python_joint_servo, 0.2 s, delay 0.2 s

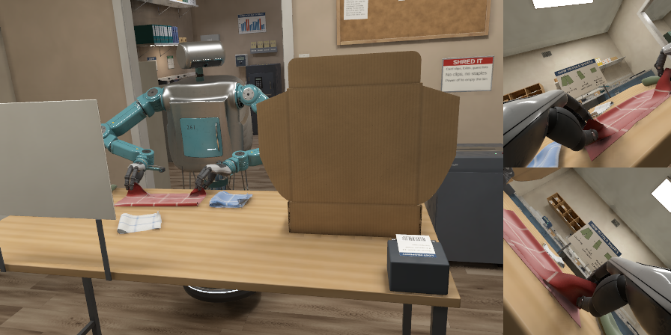R joints 59 48 -93 119 -36 -69 95, 538 -158 31, 69 1 -72, 71 17 68, 5, tips 15 38 124, 21 58 125, 4 58 125. L joints 25 49 -51 118 -35 -27 97, 514 130 31, 55 -46 -70, -74 11 -66, 8, tips 16 -37 123, 21 -60 125, 4 -60 125. Torso joints 256. Base. Camera 1968 764 536, -93 -27 -27, -26 96 -7
right.servo_j([1.038, 0.842, -1.623, 2.079, -0.622, -1.204, 1.664])
right.gripper.move(0.005)
right.move_thumb(0.015, 0.038, 0.124)
right.move_index(0.021, 0.058, 0.125)
right.move_middle(0.004, 0.058, 0.125)
left.servo_j([0.431, 0.862, -0.882, 2.055, -0.618, -0.475, 1.688])
left.gripper.move(0.008)
left.move_thumb(0.016, -0.037, 0.123)
left.move_index(0.021, -0.060, 0.125)
left.move_middle(0.004, -0.060, 0.125)
torso.move(0.256)
base.move(0.000, 0.000, 0.000)

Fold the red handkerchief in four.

right.servo_j([1.035, 0.848, -1.618, 2.101, -0.618, -1.214, 1.651])
right.gripper.move(0.024)
right.move_thumb(0.015, 0.028, 0.125)
right.move_index(0.021, 0.065, 0.125)
right.move_middle(0.004, 0.065, 0.125)
left.servo_j([0.428, 0.873, -0.882, 2.078, -0.608, -0.488, 1.681])
left.gripper.move(0.024)
left.move_thumb(0.015, -0.028, 0.125)
left.move_index(0.021, -0.066, 0.125)
left.move_middle(0.004, -0.066, 0.125)
